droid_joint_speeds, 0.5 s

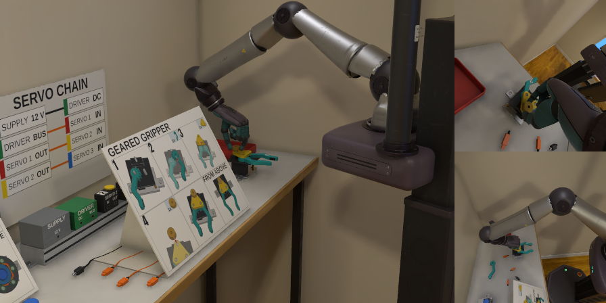R joints -1 69 21 56 147 -95 -15, 587 33 86, -1 0 -100, -79 -62 1, 9, tips 15 30 124, 15 63 125, 6 44 71, -10 40 63, -21 40 57. Torso joints 737. Base. Camera -795 1275 650, 72 -63 -30, -66 -75 -1

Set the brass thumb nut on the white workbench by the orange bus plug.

[0.00, -0.37, 0.05, 0.85, -0.87, 0.80, -0.83, 1.00, 0.000, 0.003, 0.000, 0.000, -0.003, 0.000, 0.000, 0.000, -0.009, 0.000, 0.001, -0.008, -0.002, 0.002, -0.006, 0.000, 0.000, 0.000, 0.000]
